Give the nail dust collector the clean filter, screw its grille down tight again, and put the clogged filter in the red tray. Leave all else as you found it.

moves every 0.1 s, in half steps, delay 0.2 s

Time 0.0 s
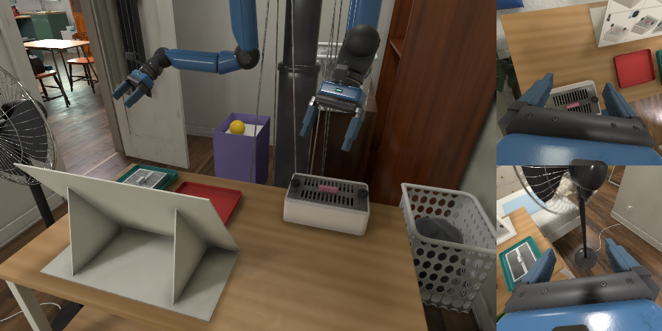C529 R383587527437556447433494574094e500551550 L545576413468588465423497564094e587551505

hold
B501504500
B505514500
B510528500
B514540500
B516549500
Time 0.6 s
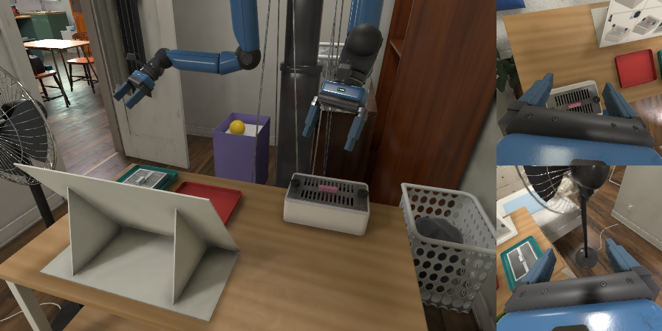C529 R387588524437557446433495574094e505551546 L549575410469588465423498564094e592551501

B518554500
B518555500
B517551500
B515544500
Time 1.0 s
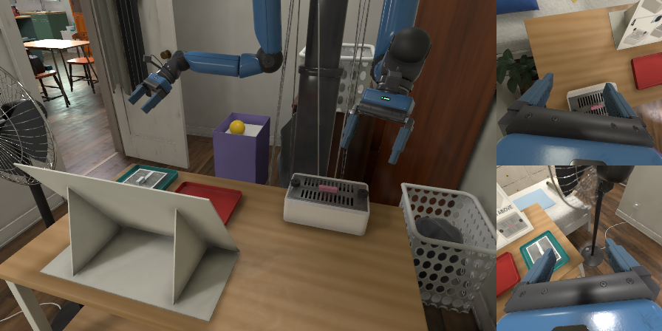C529 R409587508437556447433494574094e525551532 L571576394468588465423497564094e612551487

B511533500
B507521500
hold
hold
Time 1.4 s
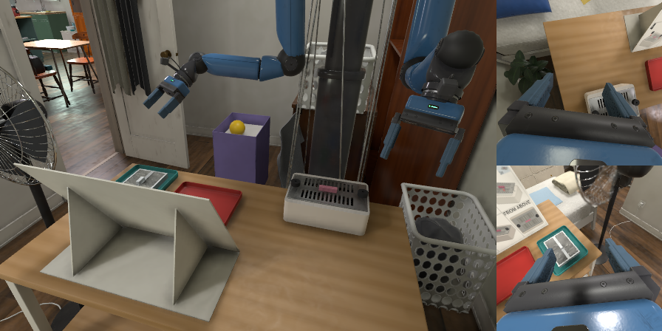C529 R422587499437556447433494574094e538551523 L584576385468588465423497564094e625551477

hold
hold
hold
hold
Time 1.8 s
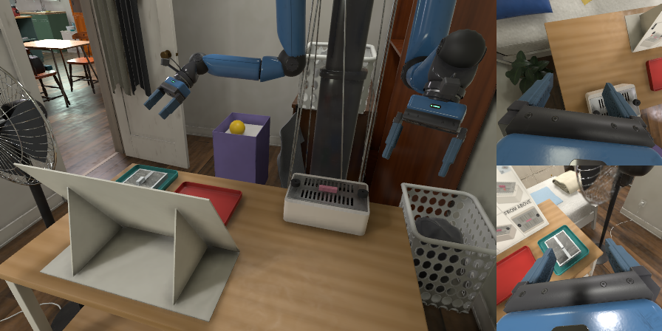C529 R421588500437556447433494574094e538551523 L582575386468588465423497564094e625551477

hold
hold
hold
R497500502500500500460 L498498504499502498460
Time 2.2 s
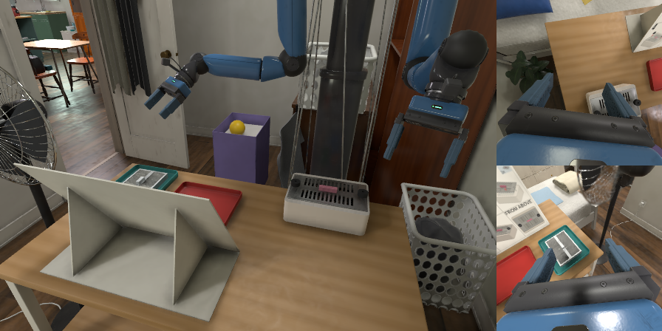C529 R422587499437556447433494574094e538551523 L584576385468588465423497564094e625551477

R497490492504498500460 L499500506497510495460
R499476479509496499460 L500504507494522490460
R496456464513492499500 L500510512491542482500
R494440449518490498500 L499512520486558474500
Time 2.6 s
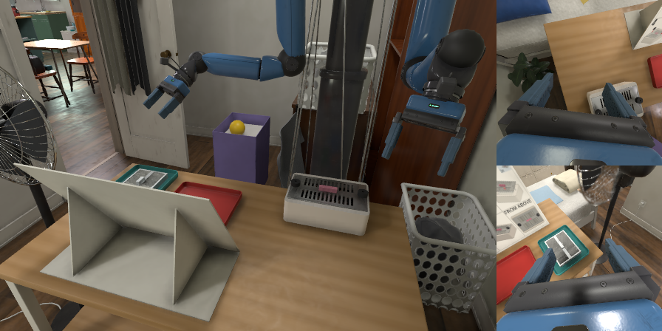C529 R421585497438558448432492573094e538551523 L583576386469588465429502570094e625551478

R493430441521488496461 L497514525482570469460
R494430439523486495500 L497514528481580467500
R511446443526484495500 L496514527481584467500
R533466448524484497500 L496516527484584468500
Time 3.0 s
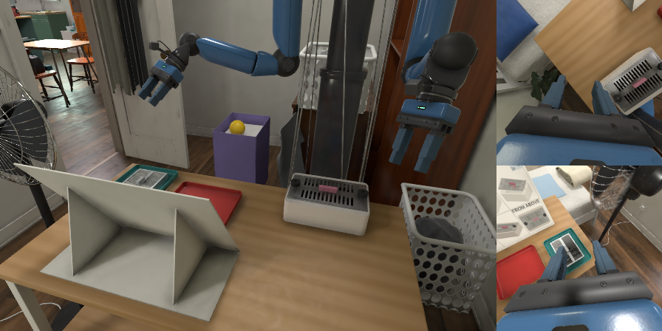C529 R420571485444568453425483564040e530552524 L583579391472591470476524594040e625551480

R561492454523484495500 L498516527485584469500
R584514460522482493500 L499516529486584471500
R595524463522482493500 L499516529486584471500
R599528465522482493500 L498514527487586473500
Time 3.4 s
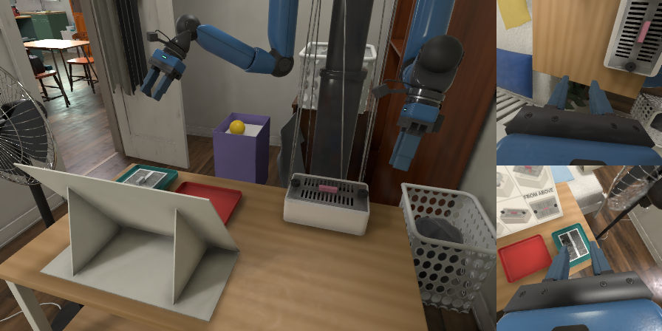C529 R432568475452578460417475550040e530552525 L582583397477594475543533584040e625551482

R597530466522480493500 L497514528488588474500
R596532465519480493500 L497514528489588476500
R598532464518480491500 L497514528491588475500
R598530464520480490500 L498516527492588477500
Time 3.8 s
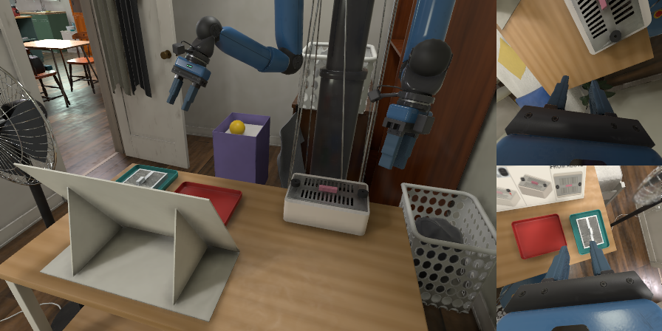C529 R454575467461586467410472533040e537551532 L581586403481596480591525534040e626551484

R598530464520480490500 L498516527493588478500
R599530465518480491500 L496514527494588480500
R599530465517478489500 L496514527495588482500
R598530464517478489500 L497514528495588482500
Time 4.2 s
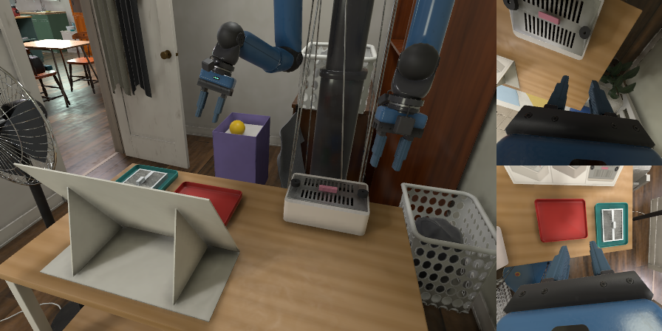C529 R476581459470592476405473515040e536550537 L581589409487598486594508468040e626552485

R598530464516478488500 L498514527496590483500
R599530462517478486500 L498516527499590484500
R599530462517478486500 L498516527500590486500
R599528462515478486500 L497514528501590487500
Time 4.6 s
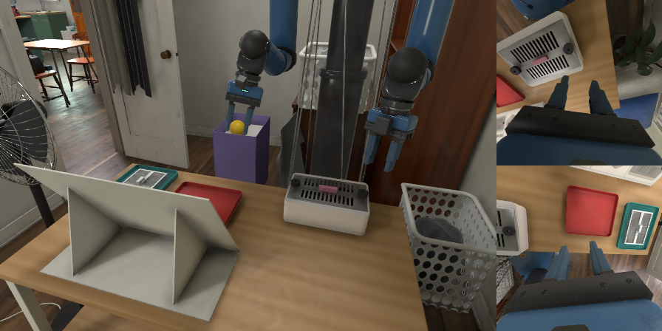C529 R498588452481597485402480496040e530551535 L580593416492599491553496415040e626552487

R601528464514478484500 L497514528502590489500
R599528465514478484500 L498514527502590489500
R594526466512480485500 L497514525504584491500
R586524467510482486500 L498512523505574492500
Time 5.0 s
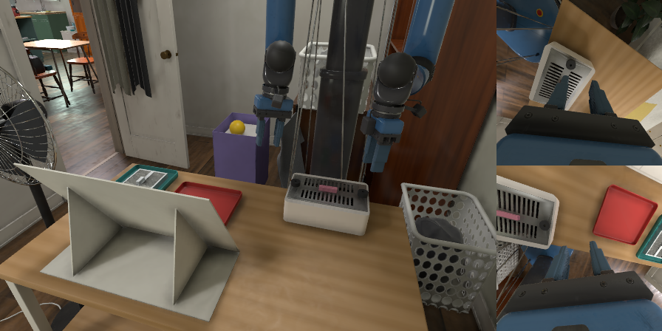C529 R520594444492599494403490478040e527552526 L579596422497600496485496401040e627552488

R562518475507486488500 L498508515504554495500
R540510484505490492500 L499504510503534498500
R519504493 L499500506502516499500
R505500497501500497500 L499500503
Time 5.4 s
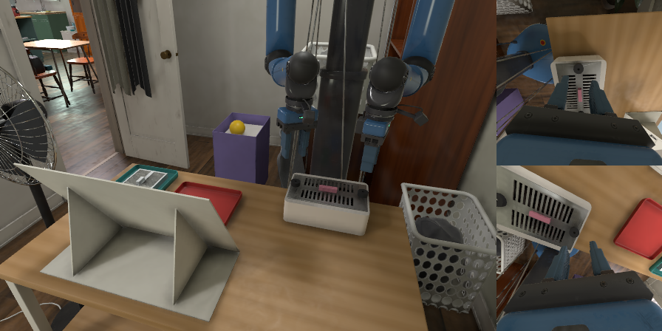C529 R534598439499600500406499467040e527552518 L579598425500600500445500416040e627552488

hold
hold
hold
R500510500e499510503 L502510499e501510502
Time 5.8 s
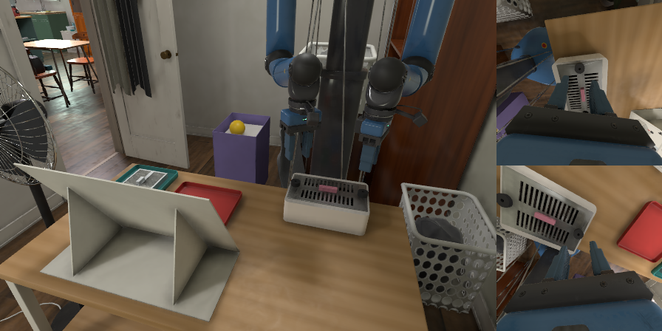C529 R535598439500600500406500467040e527552517 L579598426500600500444500417040e627552488

R500526500e499526503 L500526500e501526502
R501540502e499538503 L500540500e501538502
R500548500e499542503 L500548500e501542502
R500550500e499542503 L500548500e501542502
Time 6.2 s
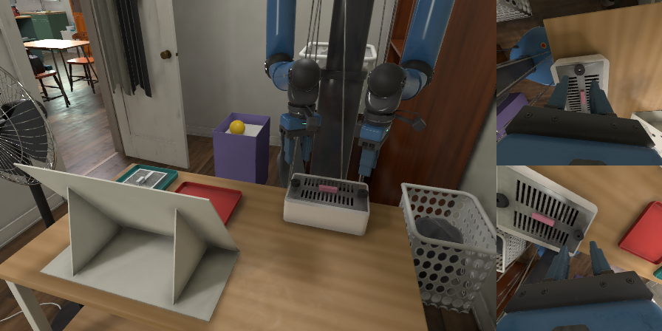C529 R535604439500600500405500467040e527557518 L579604426500600500444500417040e627557488

R500542500e500540500 L500542500e501540502
R500532500e500540500 L500532500e500540500
R500520500e499534498 L500520500e500534500
R500506500
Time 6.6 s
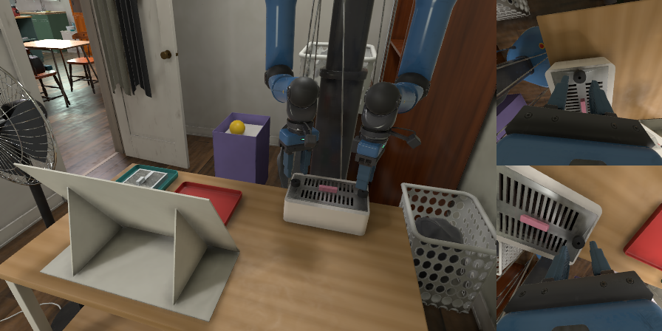C529 R535613439500600500406500467040e527563518 L579613426500600500444500417040e627563488

hold
hold
hold
hold
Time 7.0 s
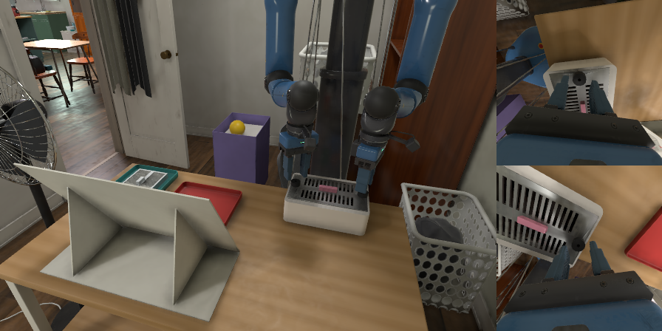C529 R535614439500600500406500467040e527568518 L579614425500600500444500417040e627568488

R500504500 L500500500500512500500
R502510499500498500500 L500500500500528500500
R502516499 L500502500500550500500
R502518499 L502504499500570500500
R500520500 L502506499500584500500
